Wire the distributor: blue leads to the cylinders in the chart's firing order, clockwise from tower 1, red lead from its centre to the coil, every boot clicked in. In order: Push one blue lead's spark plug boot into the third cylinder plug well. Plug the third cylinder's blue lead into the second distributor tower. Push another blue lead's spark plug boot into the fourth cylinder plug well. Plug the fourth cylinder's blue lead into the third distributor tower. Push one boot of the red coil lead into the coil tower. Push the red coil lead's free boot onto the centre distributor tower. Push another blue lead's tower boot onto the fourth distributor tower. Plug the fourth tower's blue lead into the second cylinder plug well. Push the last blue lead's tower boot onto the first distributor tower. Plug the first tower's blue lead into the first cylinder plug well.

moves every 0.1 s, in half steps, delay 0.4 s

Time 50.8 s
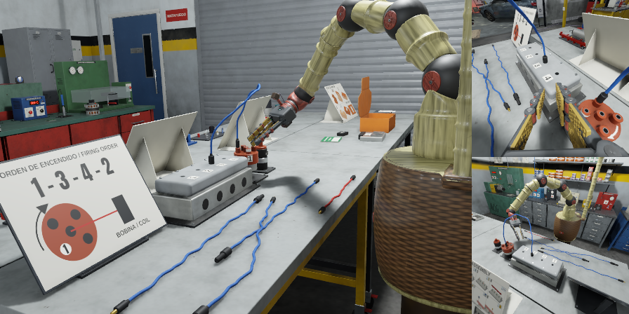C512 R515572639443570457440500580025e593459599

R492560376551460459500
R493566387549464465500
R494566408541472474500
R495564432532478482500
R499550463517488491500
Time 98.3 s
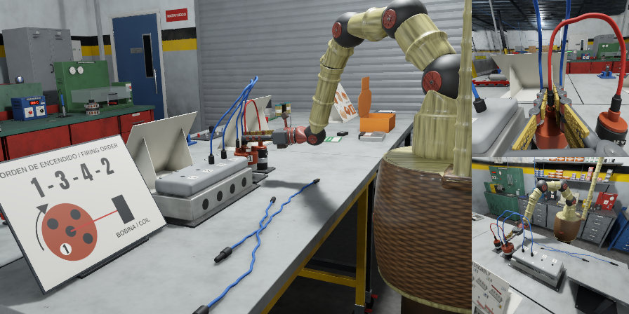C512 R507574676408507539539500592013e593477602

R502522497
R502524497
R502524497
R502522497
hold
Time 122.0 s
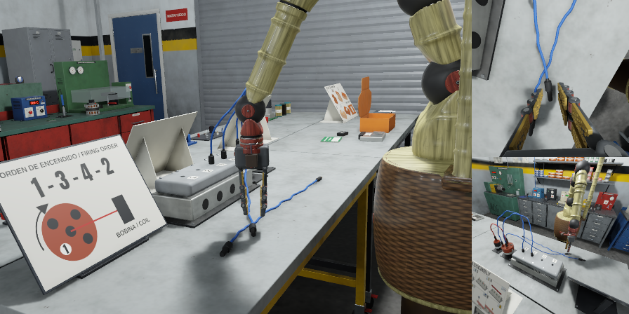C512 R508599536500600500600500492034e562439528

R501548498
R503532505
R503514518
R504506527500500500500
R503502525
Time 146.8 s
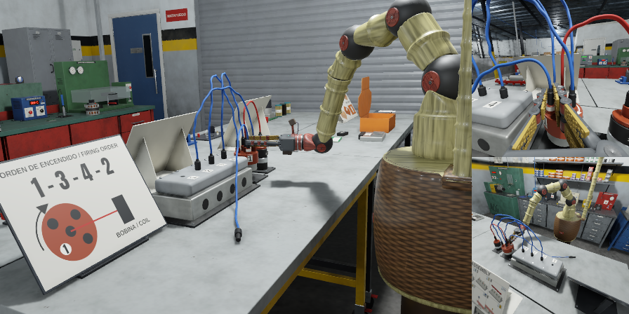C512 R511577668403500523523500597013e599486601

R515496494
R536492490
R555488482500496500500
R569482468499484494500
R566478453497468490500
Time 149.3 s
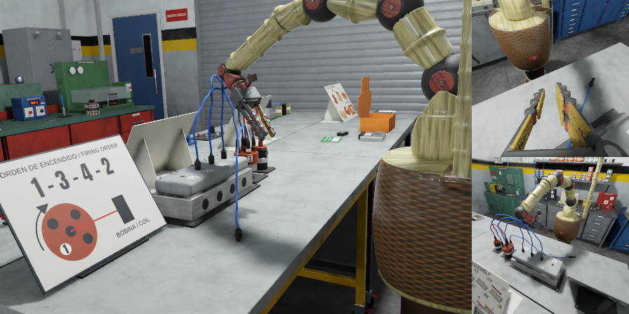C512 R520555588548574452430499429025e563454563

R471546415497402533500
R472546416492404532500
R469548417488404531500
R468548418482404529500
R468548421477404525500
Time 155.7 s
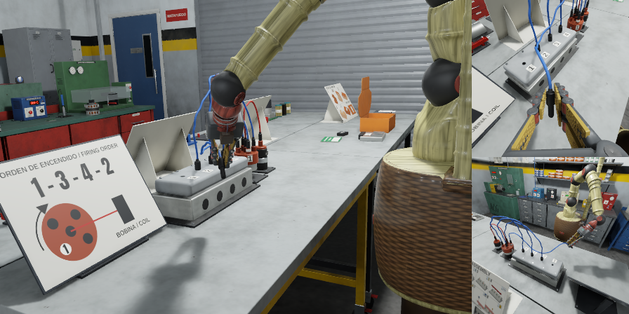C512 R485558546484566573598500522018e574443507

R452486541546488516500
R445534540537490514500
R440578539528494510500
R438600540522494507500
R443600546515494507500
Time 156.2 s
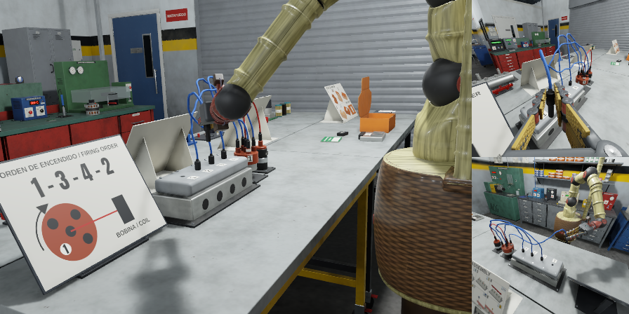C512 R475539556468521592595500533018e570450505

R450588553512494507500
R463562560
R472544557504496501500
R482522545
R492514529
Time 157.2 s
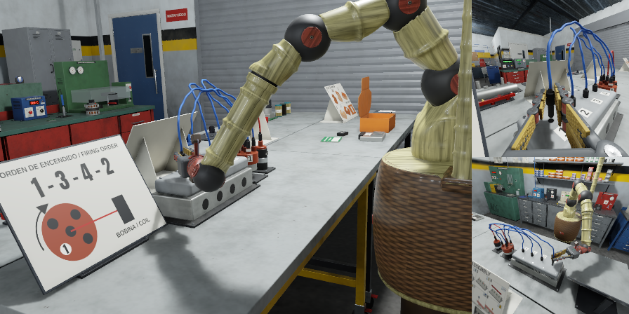C512 R454568577463500593593500537018e545485514

hold
hold
R503494502
hold
hold
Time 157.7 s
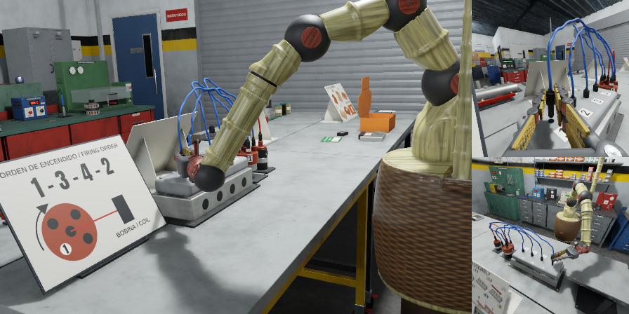C512 R454568577463500593593500537018e545485514

R504496501
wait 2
R504498501
R506502499500500503500
R505506497
R504508498
R503508500
R503506502
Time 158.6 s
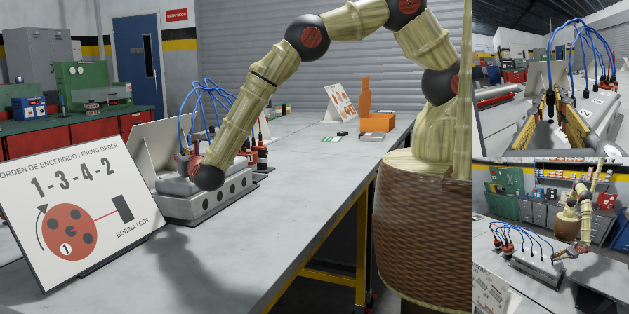C512 R454569577463500593593500537018e545486514

R504506501
R504508501
R504510501
R504510501
R503512502
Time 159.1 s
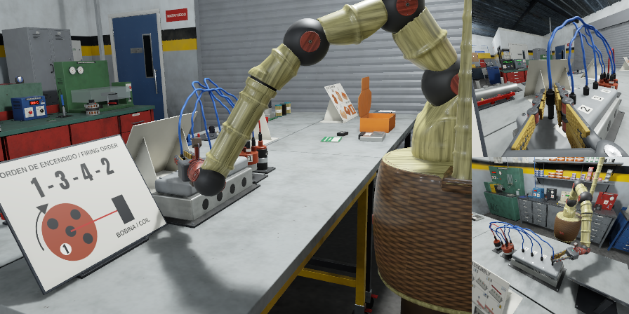C512 R454571577463499593593500537018e544488514

R503510502
R503508502
R503510502
R503512502
R505514504
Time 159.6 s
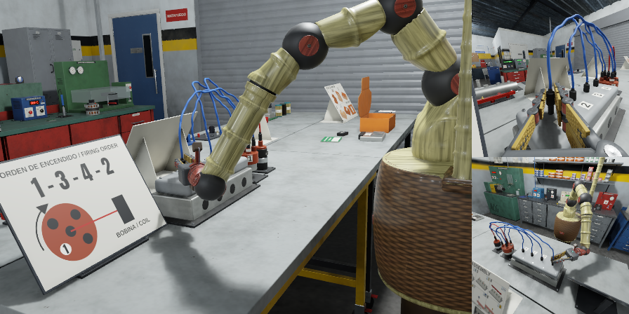C512 R454574577463499593593501537018e544490514

R505512504
R505516504
R505518504
R505522504
R505526504
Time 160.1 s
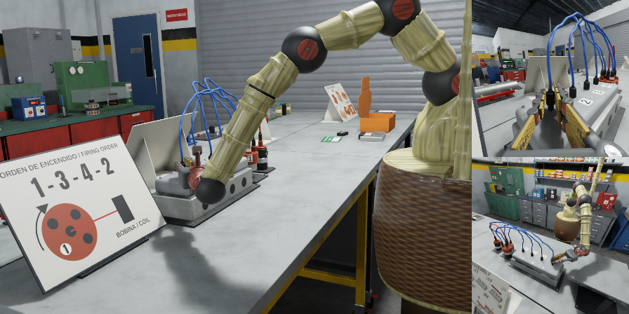C512 R454576577463499593593501537018e543492514

R505526504
R505522504
R505520504
R505524504
R505528504
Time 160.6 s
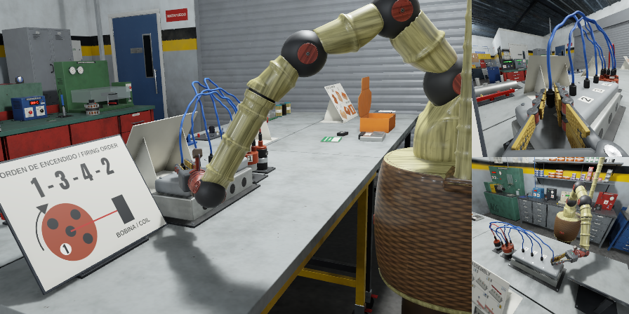C512 R454579576463499593593501537018e542495514

R502498501500500500500
R503498502497498498500
hold
hold
hold
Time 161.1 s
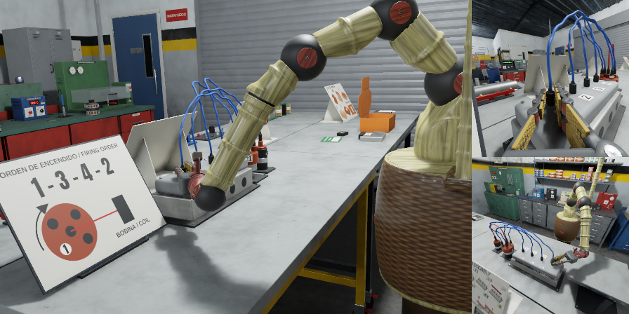C512 R454579576464497593593501537018e541497514

R503498502499500502500
R506498502
R506496502
R506494502
R506492502
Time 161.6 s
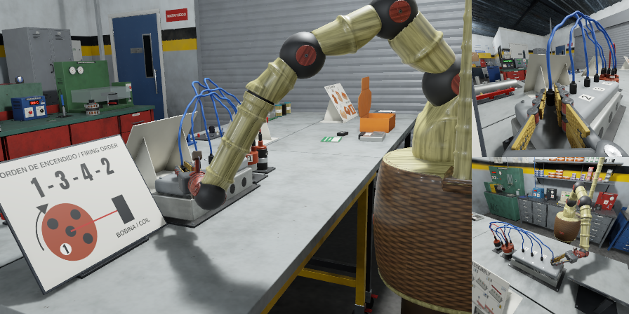C512 R454579577463499593593500537018e542495514

hold
hold
R506494502499500502512
R506496502
hold
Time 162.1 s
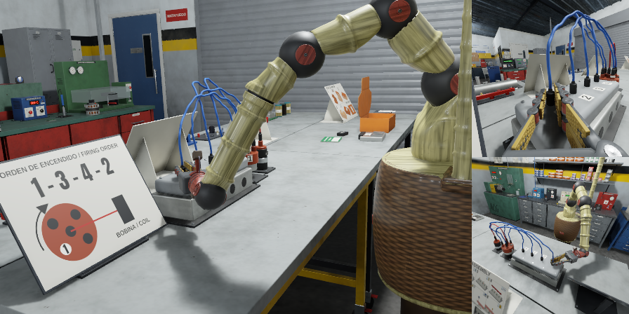C512 R454579577463499593593500537018e542494514

hold
R504496495
R506496487
R515494466
R525488446
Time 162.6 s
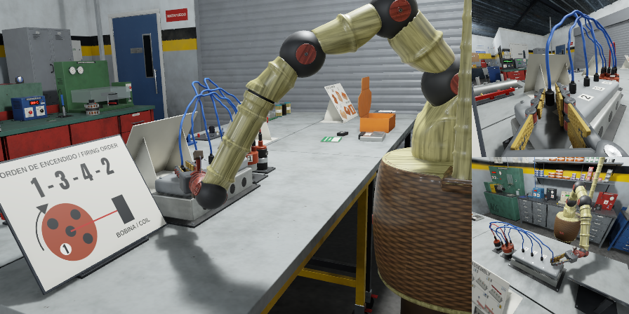C512 R455579577463499593593501537030e542494514

R535480421
R540472404
R542468403
R539466413
R527472437
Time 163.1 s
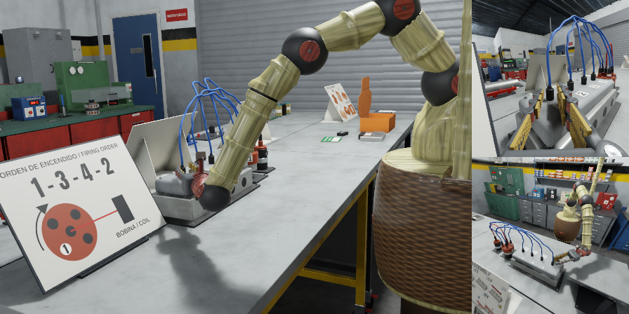C512 R460577564462499593593501538030e544491508

R520480459
R511488483
hold
hold
R503496500500500500500
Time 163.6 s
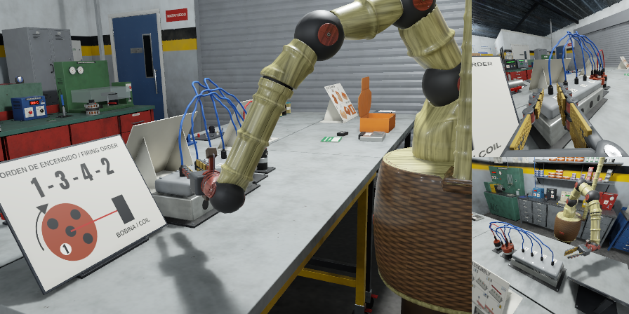C512 R467572547462499593593501538030e549484497

R503496500
hold
hold
hold
hold
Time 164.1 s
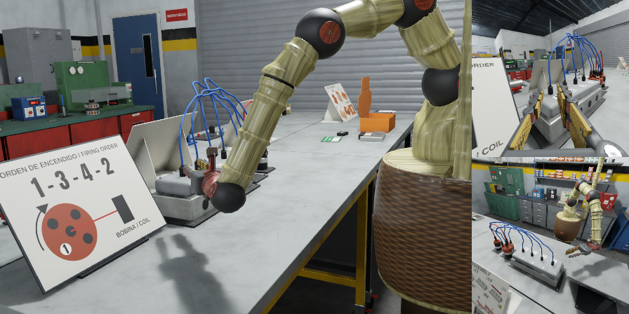C512 R467571547463499593593501537030e549484496

hold
hold
hold
hold
hold
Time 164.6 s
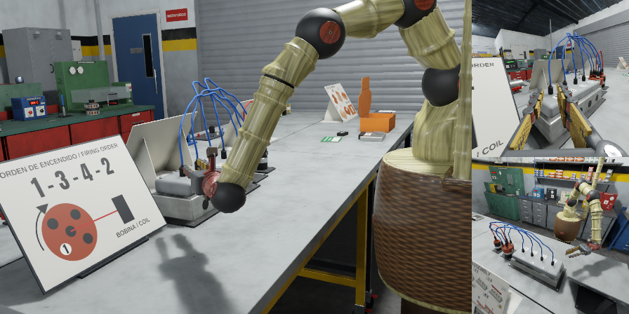C512 R466571547463499593593501537030e549484496

hold
hold
hold
hold
hold
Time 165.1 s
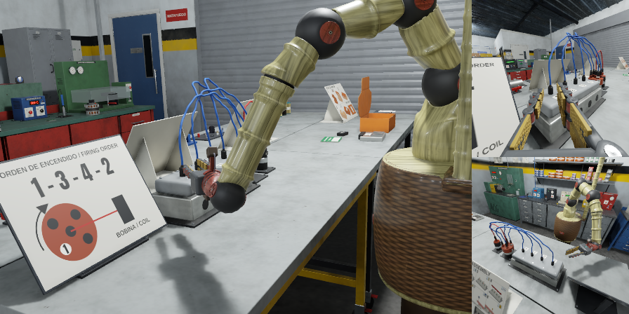C512 R466571547463499593593501537030e549484496

done
